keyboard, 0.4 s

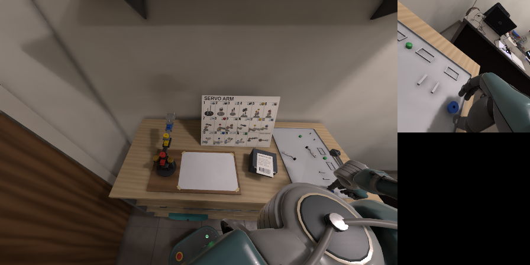R 629 636 191, 0 100 0, 100 0 -7, 36, tips 15 21 124, 24 72 126, 6 72 125, -10 40 66, -21 39 60. Base. Head -29 50. Camera 687, 0 77 64, 100 0 0

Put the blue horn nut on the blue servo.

> a1 f1 w3 x1
